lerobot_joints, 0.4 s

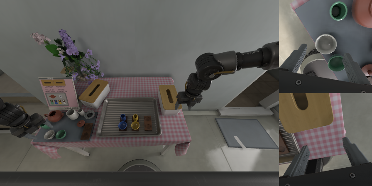R joints 107 35 -122 120 -64 1 -11, 451 -257 162, 0 0 -100, 4 -100 0, 68. L joints 98 85 -121 112 -69 -7 -15, 334 550 92, 0 0 -100, 77 -64 0, 74. Torso joints 736. Base. Head 0 50. Camera 128 0 678, 64 0 -77, 0 -100 0
{"right_j1.pos": 106.6, "right_j2.pos": 35.5, "right_j3.pos": -122.2, "right_j4.pos": 120.0, "right_j5.pos": -64.0, "right_j6.pos": 1.2, "right_j7.pos": -11.3, "right_grip.pos": 62, "left_j1.pos": 98.4, "left_j2.pos": 84.6, "left_j3.pos": -120.9, "left_j4.pos": 111.6, "left_j5.pos": -68.6, "left_j6.pos": -7.2, "left_j7.pos": -14.6, "left_grip.pos": 67, "t1.pos": 735.7, "forward.pos": 0.0, "left.pos": 0.0, "turn_left.pos": 0.0, "pan.pos": 0.0, "tilt.pos": 49.9}

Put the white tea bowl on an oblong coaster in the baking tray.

{"right_j1.pos": 106.6, "right_j2.pos": 35.4, "right_j3.pos": -122.2, "right_j4.pos": 119.9, "right_j5.pos": -63.9, "right_j6.pos": 1.2, "right_j7.pos": -11.3, "right_grip.pos": 62, "left_j1.pos": 96.5, "left_j2.pos": 83.7, "left_j3.pos": -121.8, "left_j4.pos": 110.6, "left_j5.pos": -65.9, "left_j6.pos": -7.9, "left_j7.pos": -15.0, "left_grip.pos": 67, "t1.pos": 735.7, "forward.pos": 0.0, "left.pos": 0.0, "turn_left.pos": 0.0, "pan.pos": 0.1, "tilt.pos": 49.9}
